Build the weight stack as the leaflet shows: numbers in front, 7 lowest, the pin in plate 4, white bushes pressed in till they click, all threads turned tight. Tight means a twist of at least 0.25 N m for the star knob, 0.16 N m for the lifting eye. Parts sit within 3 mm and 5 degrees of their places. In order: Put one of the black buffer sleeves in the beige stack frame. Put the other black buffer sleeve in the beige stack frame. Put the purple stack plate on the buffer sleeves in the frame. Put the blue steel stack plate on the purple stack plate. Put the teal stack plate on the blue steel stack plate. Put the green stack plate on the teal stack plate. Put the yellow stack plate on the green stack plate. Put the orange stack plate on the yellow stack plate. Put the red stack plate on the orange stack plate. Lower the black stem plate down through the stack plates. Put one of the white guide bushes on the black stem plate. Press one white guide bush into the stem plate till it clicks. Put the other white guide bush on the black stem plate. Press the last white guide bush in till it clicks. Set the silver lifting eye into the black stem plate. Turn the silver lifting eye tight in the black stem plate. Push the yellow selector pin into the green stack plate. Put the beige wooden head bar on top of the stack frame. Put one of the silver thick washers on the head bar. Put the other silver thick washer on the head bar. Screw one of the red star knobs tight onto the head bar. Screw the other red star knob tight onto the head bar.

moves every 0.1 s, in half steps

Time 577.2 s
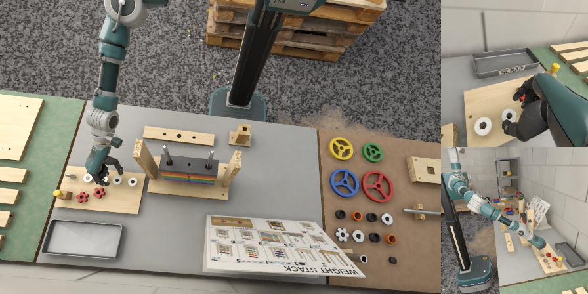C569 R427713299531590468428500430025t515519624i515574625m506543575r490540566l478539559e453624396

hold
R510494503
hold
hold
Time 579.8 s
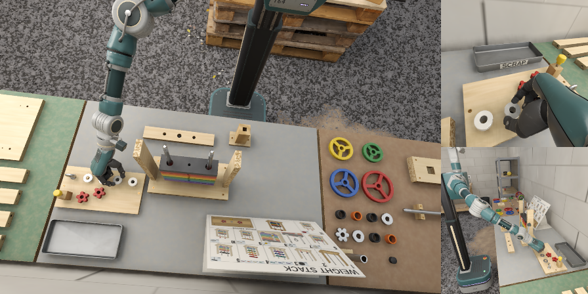C569 R428720299531589468429500430014t515526624i515566625m506544570r490540562l479540556e457632395

Rm500500497r500500497l500500498
R506492503i503481494m500500497r500500497l500500498
R506476501t501519494m500500497l500501498
R506456501m500500497r500501498l500501498
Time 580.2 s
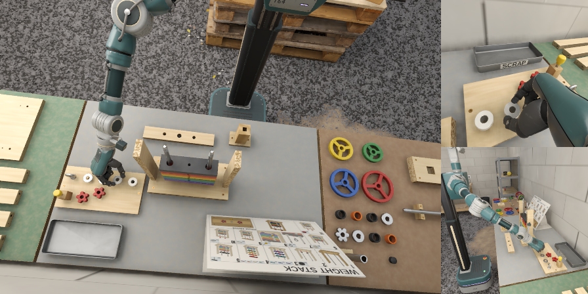C569 R428719299531589468429500430013t516526624i515566625m507544566r490540559l479540553e456630396

R513438505
R519432512500498502500e476414501
R526442521500496502500m500501499r500501499l500501499e480420502
R531462529502496500500
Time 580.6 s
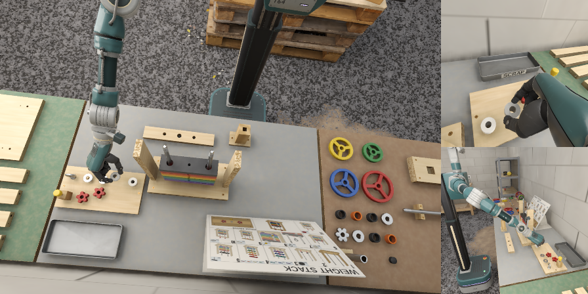C569 R430707300531590468430498429013t516527624i515566625m507544564r490541558l478541552e451614396

R538472530502496498500
R535472528r499501499
R540468530500496500500
R555454540500492500500
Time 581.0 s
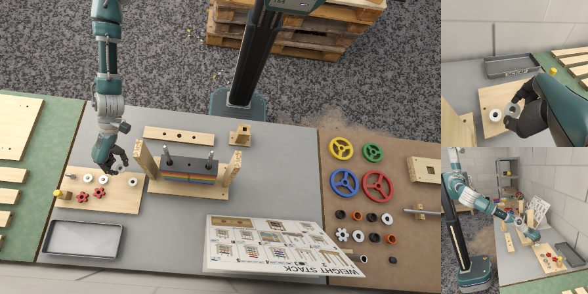C569 R436701305532590469431499428014t516527624i515566625m507545563r490542556l478542551e447612406

R568440551500490500500
R573434556500490500500
R573436556500490498500
R572436552500490498500
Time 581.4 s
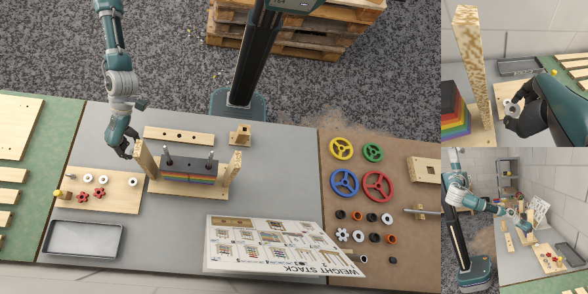C569 R448689315533590470435499424014t516527624i515566625m507545563r490542556l478542551e443607422

R574436548500490500500
R577432542500490500500
R578430534500488498500
R579428519500488498500
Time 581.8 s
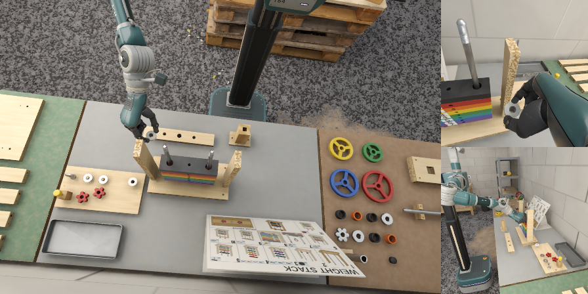C569 R466673325536589472441498419014t516527624i515566625m507545563r490542556l478542551e443604433

R579426505502490500500
R580426491502490500500
R578426479500490500500
R573428468500490500500
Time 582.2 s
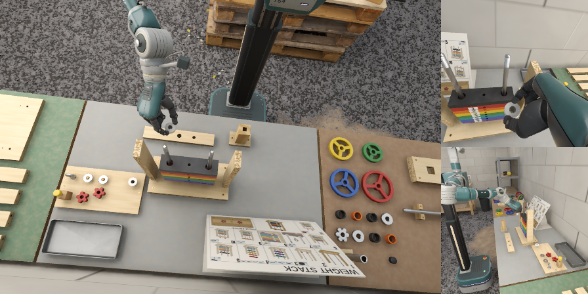C569 R480659324537589475446499416014t516527624i515566625m507545563r490542556l478542551e443603430

R570428458500492500500
R567430448500492500500
R566432444500492500500
R566434442500494500500t500519495r500501499
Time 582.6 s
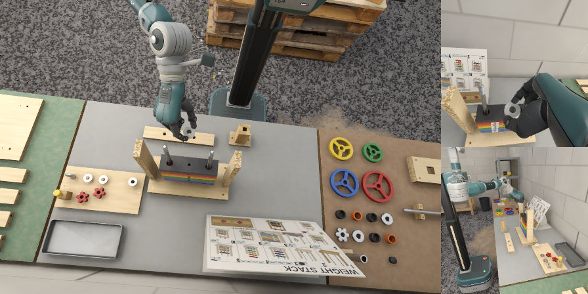C569 R494645314539589477451499413014t516527624i515566625m507545563r490542556l478542551e444602415

R564436445500494500500e522462423
R559444451500494500500e524456429
R548456461498496500500
R532490476
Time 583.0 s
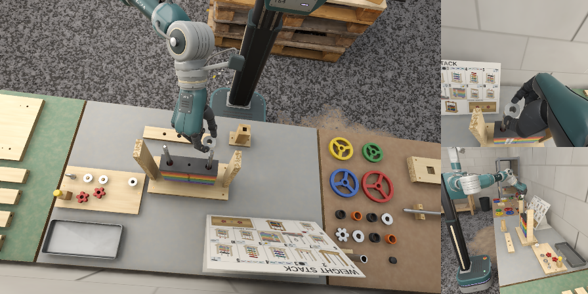C569 R508632301540589479455499411014t515526624i515566625m507545563r490543556l478542551e449595399

R517512488
hold
hold
hold
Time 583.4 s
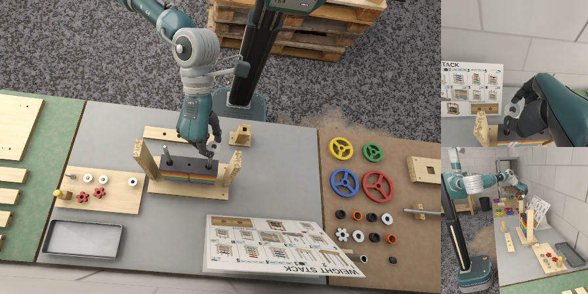C569 R509633299540589479455499411014t515526624i515566625m507545563r490543556l478542551e450595397

R502500502500498500500
hold
hold
R504506502
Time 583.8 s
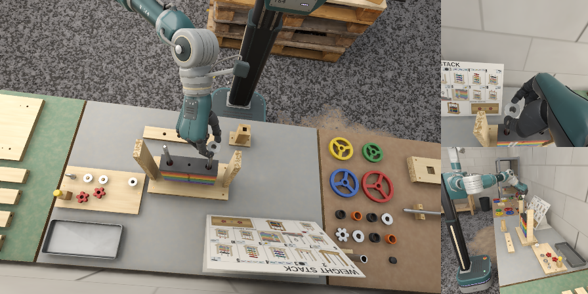C569 R509633299541589479456499410014t515526624i515566625m507545563r490543556l478542551e450595397

R504516502
R504522502
R502524502
R502528502
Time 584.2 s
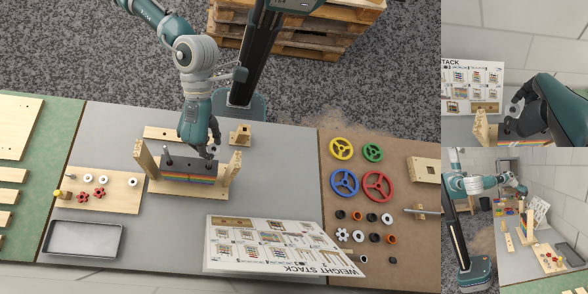C569 R510638299540589479456499410014t514526624i515566625m507545563r490543556l478542551e450597397

R502532502
R502540502500498500500
R502552502500496500500
R504570502500492500500e502518502
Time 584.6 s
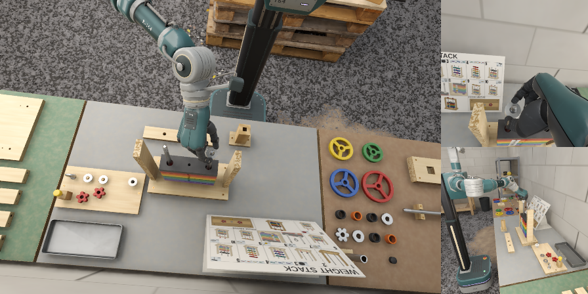C569 R509645299541589480457499410014t514527624i515566625m507545563r490543556l478542551e450600397

R504586502500490500500e500522498
R502592502500488500500e504528496
R502588502500488500500
R502566502
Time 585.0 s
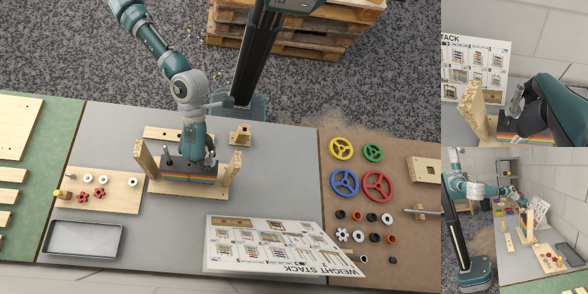C569 R509665299542589484465500406014t513527624i515566625m507545563r490543556l478542551e450605396

R502546504t503519494
R504528504498506500500
R504520504498512500500
R504516504500514502500
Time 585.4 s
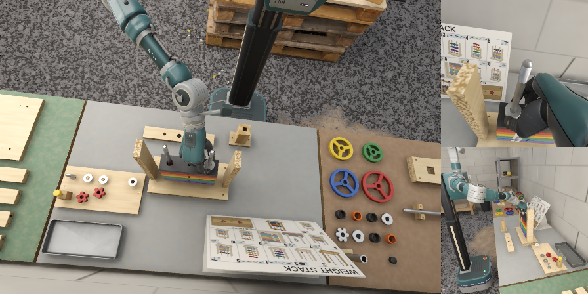C569 R509673299542589482462499407014t514527624i515566625m507545563r490543556l478542551e451609395

R502516504500514502500
R504510502500510500500
hold
hold
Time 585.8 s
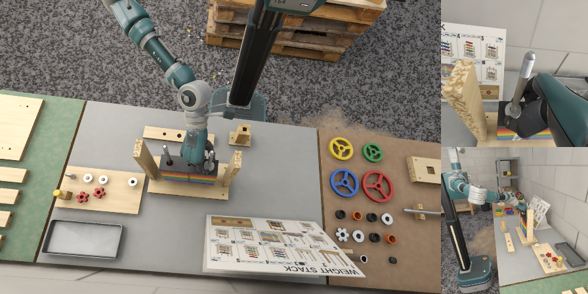C569 R509675299540589479456499410014t514527624i515566625m507545563r490543556l478542551e451611394

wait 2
Rt502510498i502490498
Rt501500500i500499500
Rt500499500i500501500
Rt500498500i500501500
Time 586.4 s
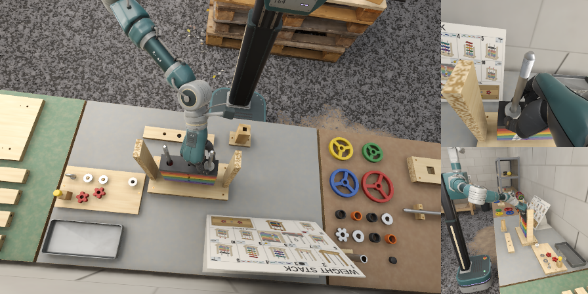C569 R509675299540589479456499410016t514525624i515568626m507545563r490543556l478542551e452611394

Rt500498500i500501500
Rt500497500i500502500
Rt500498500
Rm500499502r500499502l500499501
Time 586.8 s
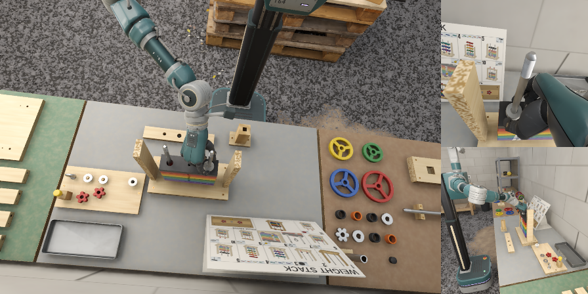C569 R509675299540589479456499410020t514523624i515570626m507545563r490543556l478542551e452611394

Ri500501500m500499506r500499504l500499504
Rt501499500l500499503
R500496502502498500500m500500506r500499506l501499505
R500490502504496498500m500500505r500500504
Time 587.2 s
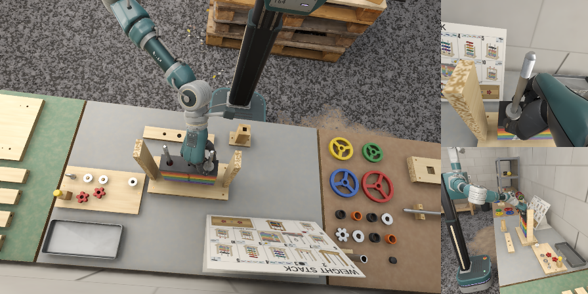C569 R509675299540589480456499410020t515522624i515571626m507543569r490542560l478540554e452611394

R502484502504496498500m500500505r500500503l500500503
R502484502504498498500m500500502r500500502l500500502
R502486502504498498500m500500502r500500502
hold
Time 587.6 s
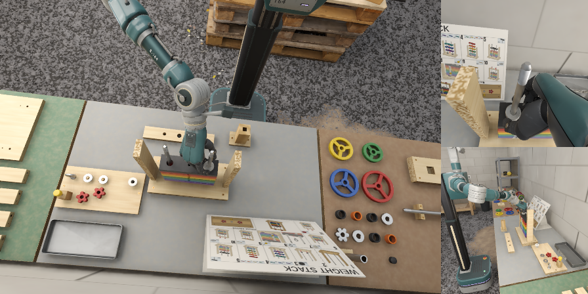C569 R509672300543589484458503409020t515522624i515572626m507543573r490541564l478540558e451609394

Rr500499501l501500501
Rr500499501
Rt500505501i500494500
Rt500510501l500499500
Rt500510500i500494500
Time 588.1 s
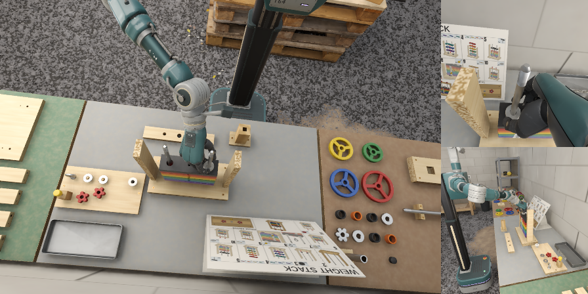C569 R509672300543589484459504409017t515524625i515569626m507543574r490540566l479540559e451609394

Rt500506500i501494500
Rt500503499i500495499m500501500
Rt501509497i502489497m500500498r500500498l500501499
Rt500502499i500497499m499500500r500500501l501500500
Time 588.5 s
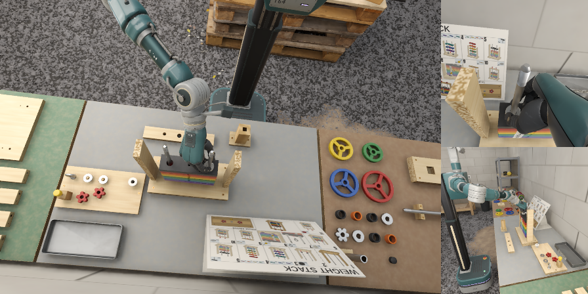C569 R509672300543589484459504409003t515534624i516560625m507544574r490540565l478539559e451609394

Rt500507498i501492498m500500498r500500499l500500499
Rt501511497i502487496m500500497r500500497l501500497
Rt501513496i502486495r500500497
Rt501511496m500500497r500500497
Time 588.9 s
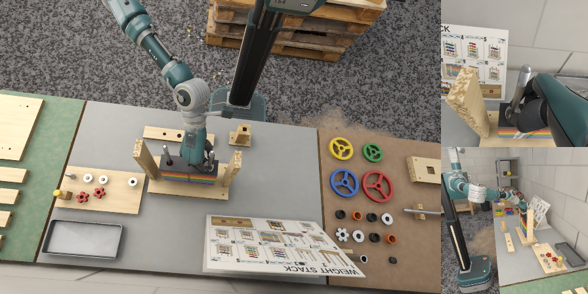C569 R509672299543589484459504409000t516539623i516557624m507543571r490540563l479539556e451609394

Rt501508498i502490497m500500497r500500497l501501498
Rt500504499i501493498m500500497l500500498
R500502502t499500500i500497499m500500497r500500497l500500498
R500510502t499499500i500498499m500500497r500501498l500501498
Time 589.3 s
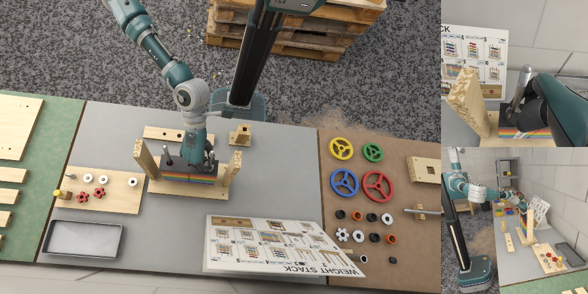C569 R509672299543589484459503409000t516538623i516557625m507544568r490540560l479540554e451609394

R500518504t499499500i500499500m500501499l500501499
R500522504t499499500i500501500m500500501r500501501l500500501e503500494
R502522504t500499500m500500503r500501502l500500502e503502494
R502528504t499498501i499503501m500499504r500500503l500499503
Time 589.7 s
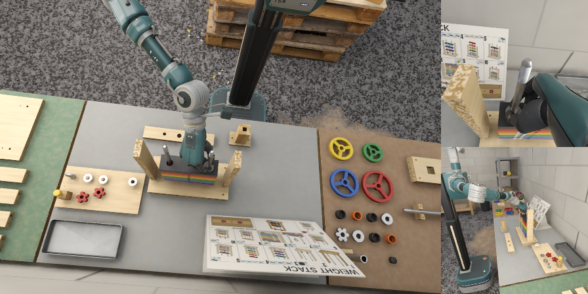C569 R509674299543589483459502409000t516536623i517557624m507544568r490541560l478540554e452609394

R502530504t499499501i499501501r500500503l500499503
Rt499503500i500497500
R503522506t499503499m500501498r500500499l501501499
R503512506t499502500i500499500r500500497
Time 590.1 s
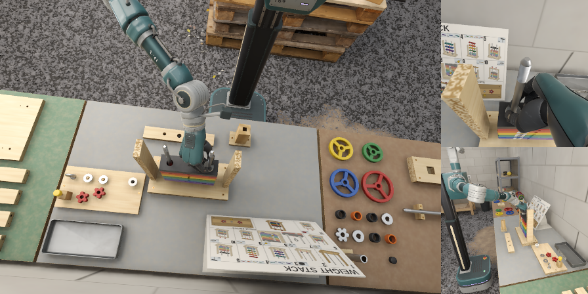C569 R509674299543589483459502409000t517536624i517557625m507544569r490541562l479540556e452609394

R505500506t499500500r500500498
R505490506i499501500
R505486506t499499500m500500501r500500501l500499501
Rt499498500i499502500m500499502r500500502l500499502
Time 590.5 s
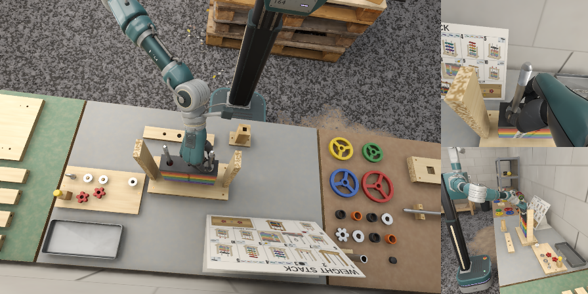C569 R509673299543589484459504409001t516536624i516559625m507544569r490541561l479540556e451608394

R502494504m500499503r500500503
Rt500498500i500501500m500499504r500499505l500499504
Rt500498500i500501500r500499503l500500502
Rl500500502
Rm499501502r499500501
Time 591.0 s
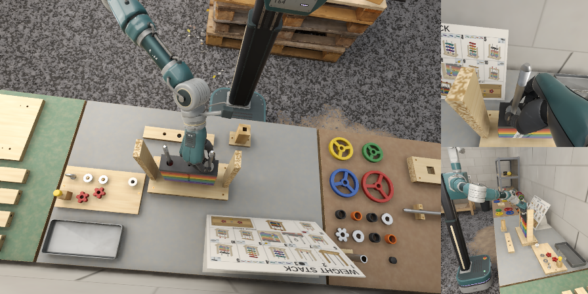C569 R509672300543589484459504409004t515533624i516561625m507543573r491540566l479539559e451608394

R500502502
R498502500
Ri500499500
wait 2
R500498504
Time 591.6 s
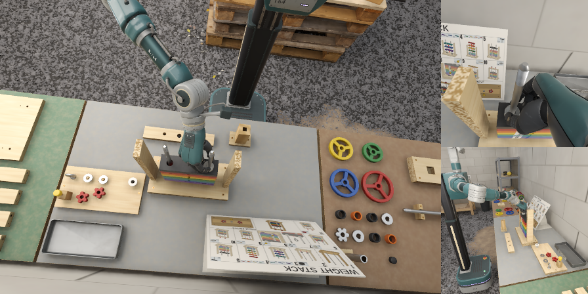C569 R509673299543589484459504409005t515533624i516561625m506544575r490540566l479539560e451608394

R491488509
R476480517t500496500i500504500
R462480534t499491500i499510500
R456490555t500487500i499514500
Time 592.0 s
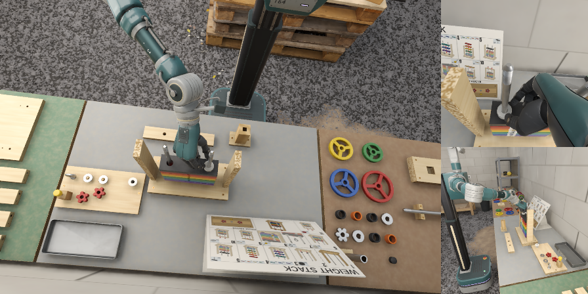C569 R504670303543589484459504409010t515529624i516564625m506544575r490540566l479539560e449607400

R458510573
R461530585
R459540587
R450542580
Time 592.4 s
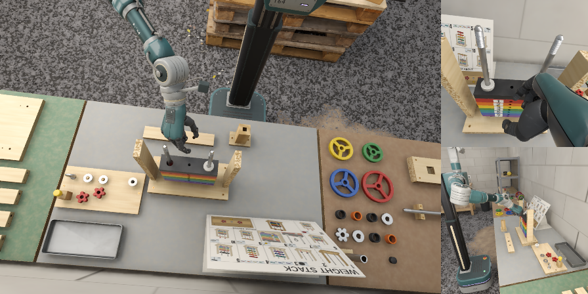C569 R495673317543589484458503409025t515519624i515575625m506544575r490540566l479539560e444607418

R437544563
R425546547500502502500
R416544525498502502500
R410542508
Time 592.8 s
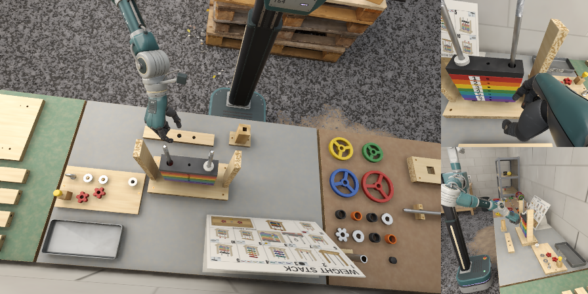C569 R478684330542589483458503409026t515519624i515575625m506544575r490540566l479539560e443606430

R408540490498502500500
R411538476496502502500
R421536460496502502500
R430534451
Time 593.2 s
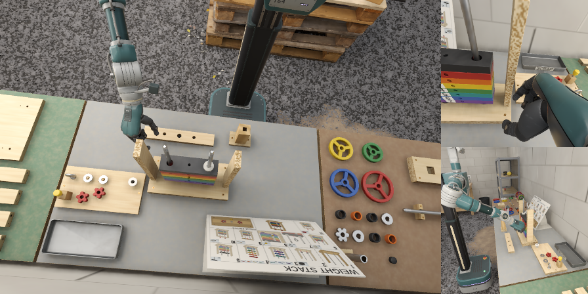C569 R461692326541589482457501410026t515519624i515575625m506544575r490540566l479539560e443607426

R441534438498502502500
R447534425
R457532416
R463532416498502502500
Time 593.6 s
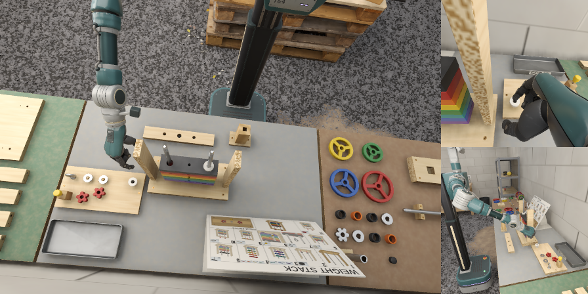C569 R448699312541589481457500410026t515519624i515575625m506544575r490540566l479539560e446615411

R472540431
R482548450
R491546473
R499540490
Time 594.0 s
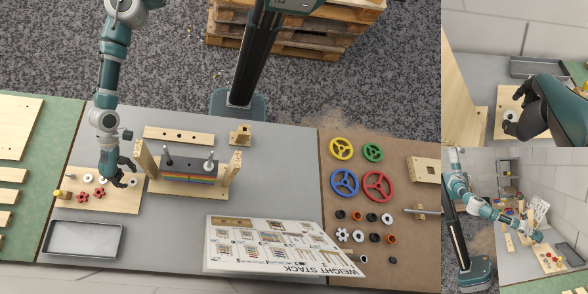C569 R442710298541589480456500410026t515519624i515575625m506544575r490540566l479539560e453628399

R502524502
hold
hold
hold
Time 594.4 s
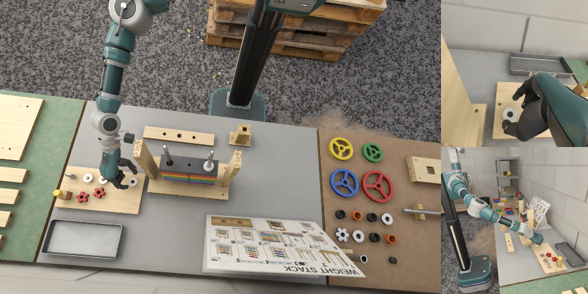C569 R441713298540589480456499410026t515519624i515575625m506544575r490540566l479539560e455631398

hold
hold
R506494501
hold
hold
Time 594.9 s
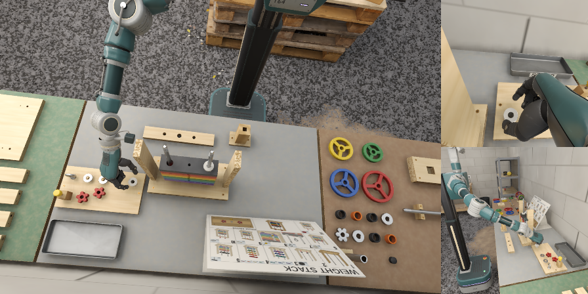C569 R442713298540589480456499410026t515519624i515575625m506544575r490540566l479539560e455631398

hold
R502508500
R502518500e514518484
R504526502500498500500e518522482
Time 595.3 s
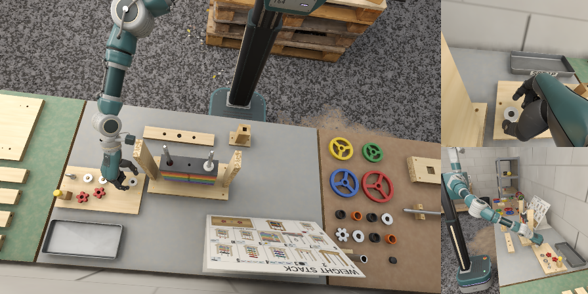C569 R442715297540589480456499410026t515519624i515575625m506544575r490540566l479539560e456632397

R502524502
R502522504500500500500
R502518504
hold
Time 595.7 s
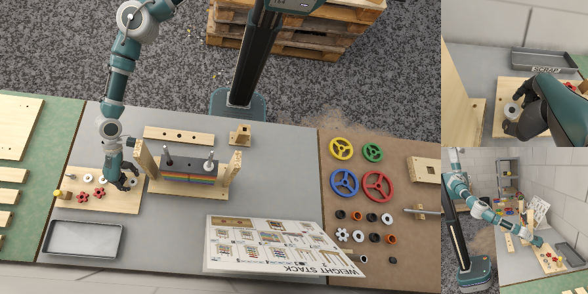C569 R442720297541589480457500410026t515519624i515575625m506544575r490540566l479539560e459636395

R504502502
hold
Rt500502500i500497500
Rt500508500i500492500
Rt500505500i500493500
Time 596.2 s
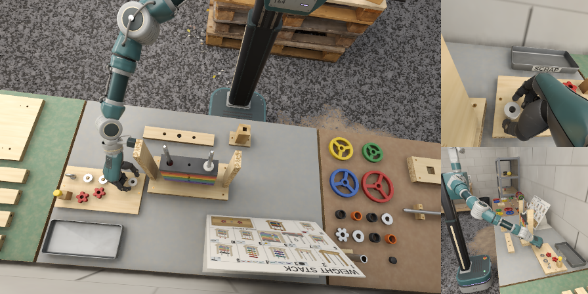C569 R442721297540589480457500410022t515521624i515572625m506544575r490540566l479539560e459637394

Rt500505499i500495499m500500499r500500499l500500499
Rt500499500i500498500m501500500r501500500l501500500
Rt500502500i500496500
Ri500496499
